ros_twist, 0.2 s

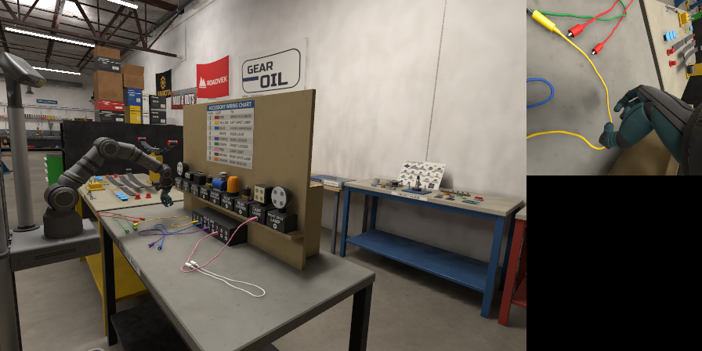R 553 122 959, 34 -30 -89, -11 93 -35, 14, tips 14 21 90, 14 58 91, 5 36 62. Base. Camera -23 -1364 1383, 64 76 -15, 77 -64 4

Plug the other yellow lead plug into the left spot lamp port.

twist: {linear: {x: 0.000, y: 0.000, z: 0.000}, angular: {x: 0.00, y: 0.00, z: 0.00}}
gripper: {position: 0.014}
thumb: {thumb_x: 0.000, thumb_y: 0.000, thumb_z: 0.000}
index: {index_x: 0.000, index_y: 0.000, index_z: 0.000}
middle: {middle_x: 0.000, middle_y: 0.000, middle_z: 0.000}
cmd_vel: {linear: {x: 0.000, y: 0.215}, angular: {z: 0.00}}
